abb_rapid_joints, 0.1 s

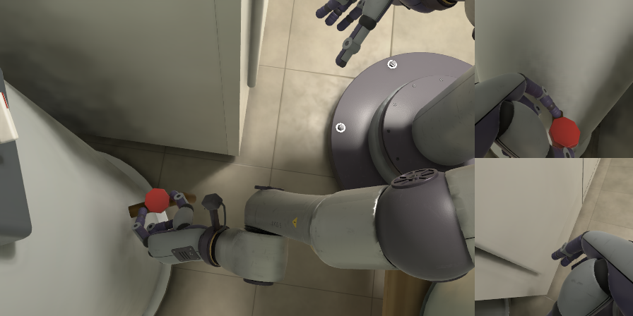R joints -40 85 120 58 -51 94, 374 -14 589, 59 45 -68, 6 -86 -51, 106, tips 16 -12 136, 28 115 137, 6 116 138, -18 116 134. L joints 23 105 52 -30 -30 53, 660 242 402, 34 -63 -70, -83 -55 9, 22, tips 19 -17 137, 25 -81 138, 5 -31 80, -11 -28 70. Camera 515 330 1210, 1 -23 -97, -100 -3 0
T_ROB_R: MoveAbsJ [-39.8,85.1,120.2,58.0,-51.4,93.8], vmax, fine, tool0;
T_ROB_R: g_MoveTo 105.6;
T_ROB_R: Set_thumb [16.4,-12.1,135.7];
T_ROB_R: Set_index [28.4,114.7,137.3];
T_ROB_R: Set_middle [5.5,115.8,137.9];
T_ROB_R: Set_ring [-17.6,115.8,133.9];
T_ROB_L: MoveAbsJ [22.6,104.9,52.5,-30.1,-30.0,52.6], vmax, fine, tool0;
T_ROB_L: g_MoveTo 22.3;
T_ROB_L: Set_thumb [19.1,-17.2,137.2];
T_ROB_L: Set_index [25.1,-80.8,138.0];
T_ROB_L: Set_middle [5.5,-31.2,79.5];
T_ROB_L: Set_ring [-11.0,-27.9,70.5];

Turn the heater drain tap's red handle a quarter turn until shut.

T_ROB_L: MoveAbsJ [22.5,98.3,65.0,-22.2,-35.9,46.1], vmax, fine, tool0;
T_ROB_L: g_MoveTo 37.8;
T_ROB_L: Set_thumb [17.6,-6.0,136.2];
T_ROB_L: Set_index [26.2,-94.1,138.0];
T_ROB_L: Set_middle [5.5,-33.2,91.2];
T_ROB_L: Set_ring [-11.0,-28.9,81.7];
